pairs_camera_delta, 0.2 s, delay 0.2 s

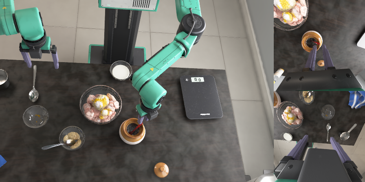R -325 -92 1016, -12 45 88, -99 -4 -12, 80. L 25 111 1132, -12 45 88, 87 -38 32, 20. Camera 1170, 12 -45 -88

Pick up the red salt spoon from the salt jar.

R: rotation rx=-0.1 ry=-0.1 rz=+0.0 | L: position x=-4 y=+15 z=+24 rotation rx=+0.2 ry=-0.6 rz=-1.3
